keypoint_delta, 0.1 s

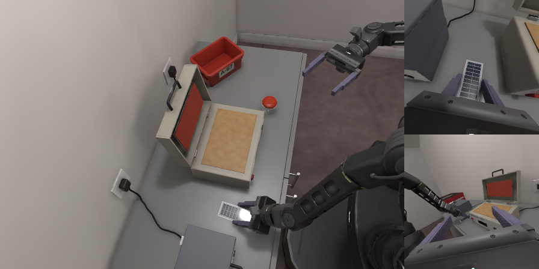R 306 783 616, -78 12 -61, -61 8 79, 110. L 14 1028 242, -60 77 22, 35 0 94, 55. Camera 1865, -10 87 49, 99 12 0

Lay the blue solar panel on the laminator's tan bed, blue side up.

R500500500499500500499499500 L498480496504501499502501520
